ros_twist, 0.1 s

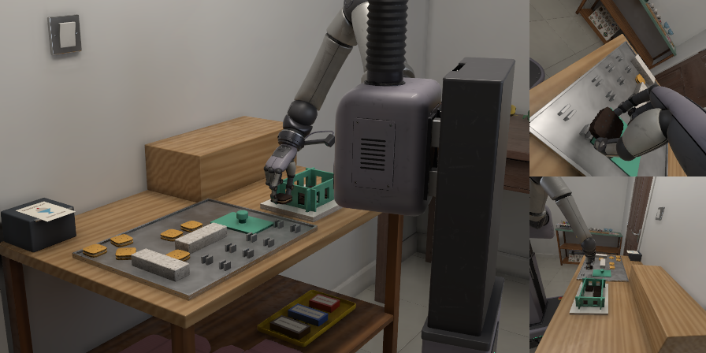R 346 -280 884, 0 1 -100, 28 96 1, 24, tips 13 15 105, 13 64 105, 5 37 53, -8 36 47. Base. Camera -227 1186 1421, 37 -88 -30, -92 -38 -1

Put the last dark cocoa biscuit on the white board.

twist: {linear: {x: -0.028, y: -0.227, z: 0.025}, angular: {x: 0.00, y: 0.00, z: 0.00}}
gripper: {position: 0.008}
thumb: {thumb_x: 0.000, thumb_y: 0.000, thumb_z: 0.000}
index: {index_x: 0.000, index_y: 0.000, index_z: 0.000}
middle: {middle_x: 0.000, middle_y: 0.000, middle_z: 0.000}
ring: {ring_x: 0.000, ring_y: 0.000, ring_z: 0.000}
cmd_vel: {linear: {x: 0.000, y: 0.000}, angular: {z: 0.00}}
